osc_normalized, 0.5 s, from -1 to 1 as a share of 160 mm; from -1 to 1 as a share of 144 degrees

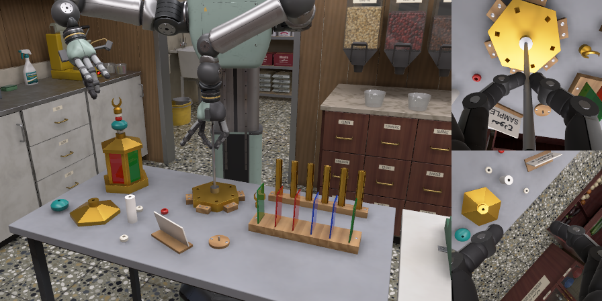R 521 -359 1245, 26 35 -90, 75 52 42, 51, tips 0 -36 145, 23 101 131, 0 33 146, -23 101 131. L 402 -36 1043, -1 2 -100, 13 99 1, 2, tips 0 11 144, 23 -96 134, 0 -8 146, -23 -97 134. Base. Camera 1613 140 1489, -93 -10 -36, -10 99 -2

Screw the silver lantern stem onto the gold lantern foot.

[0.000, 0.000, 0.000, 0.000, 0.000, 0.000, 0.18, 0.000, 0.000, 0.000, 0.000, 0.000, 0.000, 0.000, 0.000, 0.000, 0.000, 0.000, 0.000, -0.003, -0.004, -0.002, -0.002, 0.002, -0.427, 1.00, 0.000, 0.000, 0.000, 0.000, 0.055, 0.035, 0.000, 0.000, 0.000, 0.000, 0.038, 0.027, 0.000, 0.000, 0.000]
